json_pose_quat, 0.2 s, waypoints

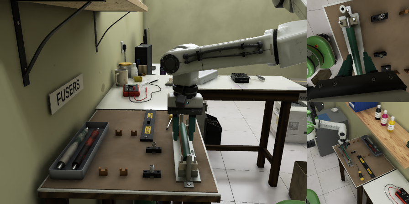R 659 189 77, 0 0 -100, 100 3 0, 34. Base. Camera 698 876 398, 7 -95 -31, -100 -7 0
{"arm": {"position": [0.659, 0.189, 0.077], "rotation": [0.001, 0.696, 0.718, 0.001], "gripper": 0.034}, "base": [0.000, 0.000, 0.000]}

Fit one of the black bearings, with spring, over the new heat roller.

{"arm": {"position": [0.687, 0.223, 0.083], "rotation": [0.001, 0.697, 0.717, 0.000], "gripper": 0.059}}
